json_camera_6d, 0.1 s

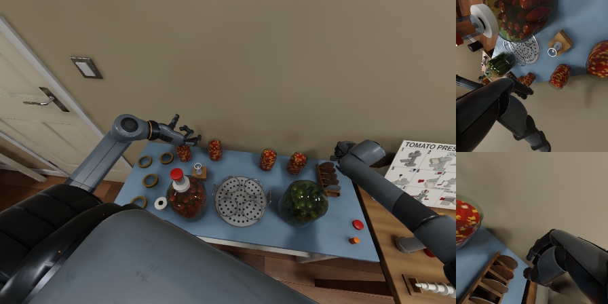R 511 31 753, 26 58 77, 20 -81 55, 15, tips 17 31 124, 25 62 124, 6 62 125, -13 40 67. L -164 -96 659, 40 -56 72, -67 -72 -19, 96, tips 17 11 122, 29 -103 124, 6 -105 125, -13 -41 67. Base. Head 25 53. Camera 769, 0 -60 -80
{"right": {"position": [0.511, 0.031, 0.753], "rotation": [-0.946, -0.014, 0.323, 0.199, -0.812, 0.548], "gripper": 0.015, "thumb": [0.017, 0.031, 0.124], "index": [0.025, 0.062, 0.124], "middle": [0.006, 0.062, 0.125], "ring": [-0.013, 0.040, 0.067]}, "left": {"position": [-0.164, -0.096, 0.659], "rotation": [-0.629, 0.405, 0.664, -0.667, -0.720, -0.192], "gripper": 0.096, "thumb": [0.017, 0.011, 0.122], "index": [0.029, -0.103, 0.124], "middle": [0.006, -0.105, 0.125], "ring": [-0.013, -0.041, 0.067]}, "base": [0.000, 0.000, 0.000], "head": [0.435, 0.926]}

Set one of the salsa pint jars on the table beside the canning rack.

{"right": {"position": [0.503, 0.028, 0.782], "rotation": [-0.957, 0.043, 0.286, 0.140, -0.796, 0.589], "gripper": 0.015, "thumb": [0.017, 0.031, 0.123], "index": [0.025, 0.062, 0.124], "middle": [0.006, 0.063, 0.124], "ring": [-0.013, 0.040, 0.067]}, "left": {"position": [-0.186, -0.082, 0.688], "rotation": [-0.564, 0.629, 0.535, -0.782, -0.616, -0.100], "gripper": 0.096, "thumb": [0.017, 0.011, 0.122], "index": [0.029, -0.105, 0.125], "middle": [0.006, -0.105, 0.125], "ring": [-0.013, -0.040, 0.067]}, "base": [0.000, 0.000, 0.000], "head": [0.435, 0.926]}
